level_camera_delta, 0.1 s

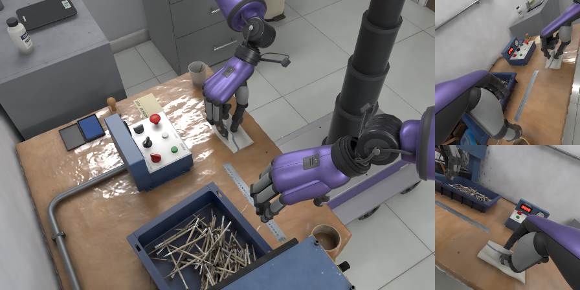R -16 1100 923, 1 96 -26, -83 -14 -53, 0, tips 27 64 217, 28 102 219, 11 76 130, -17 70 114, -37 68 103. L 152 972 564, 0 100 0, 100 0 -9, 112, tips 26 -13 218, 37 -151 219, 7 -151 219, -22 -152 213, -48 -156 191. Camera 1129, -4 79 61, 100 5 0

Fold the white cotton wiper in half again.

R498502499500500500513t499487501i499505501m500500500r500501500l501500502 L500500500500500500501t500501500i500500500m500500500r500500500l500500500
